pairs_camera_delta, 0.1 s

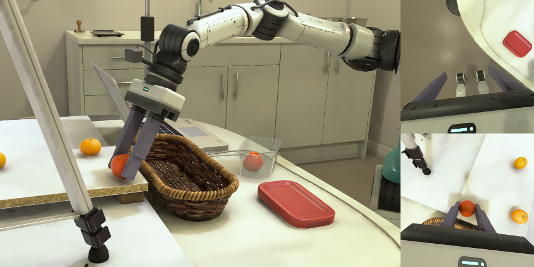R -145 64 896, -41 91 -2, -58 -24 78, 46. L 498 -69 804, -3 96 27, -92 -13 37, 128. Camera 1135, 3 -96 -27

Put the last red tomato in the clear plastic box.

R: position x=+9 y=-26 z=+2 rotation rx=+0.0 ry=+0.6 rz=-0.1 grip=-3 | L: position x=+0 y=+0 z=+0
